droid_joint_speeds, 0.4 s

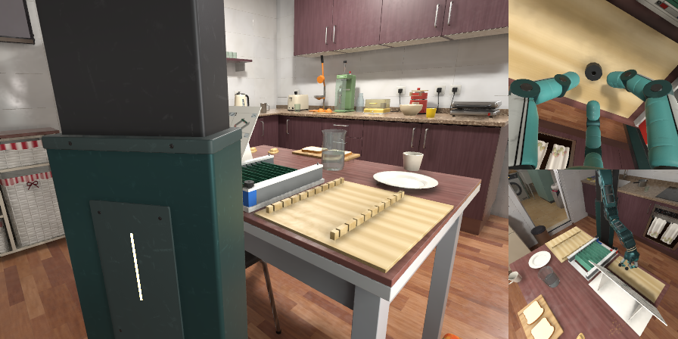R joints -29 31 64 18 -59 151, 533 281 74, 0 0 -100, -59 -81 0, 39, tips 0 -28 152, 24 14 152, -24 14 152. Torso joints 739. Base. Camera -450 -238 322, 93 25 -26, 26 -97 -2

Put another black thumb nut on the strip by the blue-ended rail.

[0.00, 0.00, 0.04, -0.01, -0.04, 0.02, 0.73, 0.000, 0.000, 0.000, 0.000, 0.000, 0.000, 0.000, 0.000, 0.000, -0.062, 0.000, 0.000, 0.000]
